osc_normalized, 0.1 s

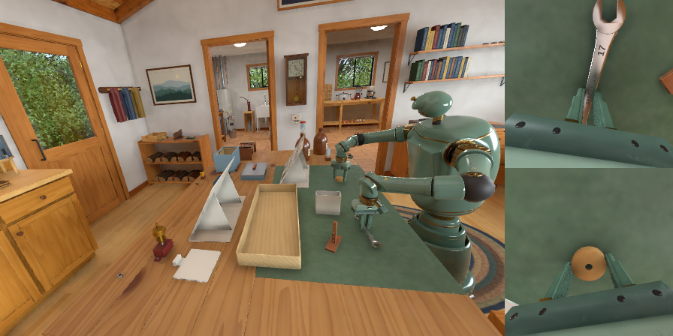R 543 -121 26, 0 0 -100, -78 63 0, 56. L 524 389 23, 1 0 -100, 99 14 1, 16. Base. Camera 803 1242 630, 22 -91 -36, -98 -21 -8

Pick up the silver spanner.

[-0.030, -0.017, 0.106, 0.000, 0.000, 0.000, 0.06, -0.024, -0.008, 0.116, -0.002, 0.001, -0.121, 1.00, 0.000, 0.000, 0.000]
